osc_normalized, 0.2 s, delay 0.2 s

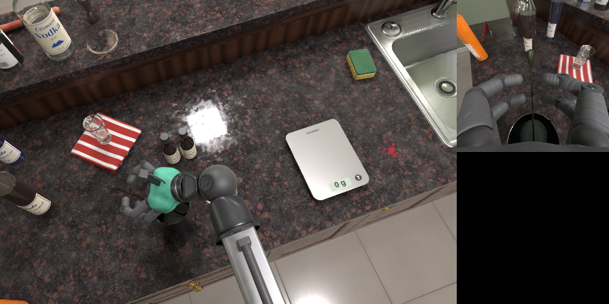R 1027 209 187, 38 76 -53, 90 -44 1, 26, tips 18 -22 131, 18 20 131, -18 20 130, -18 -20 131. Camera 709 58 952, 40 -11 -91, -33 -94 -4

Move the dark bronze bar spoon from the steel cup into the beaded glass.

[0.002, 0.004, -0.002, 0.000, 0.000, 0.000, 0.79, 0.000, 0.016, 0.000, 0.000, -0.018, 0.000, 0.000, -0.018, 0.000, 0.000, 0.018, 0.000]
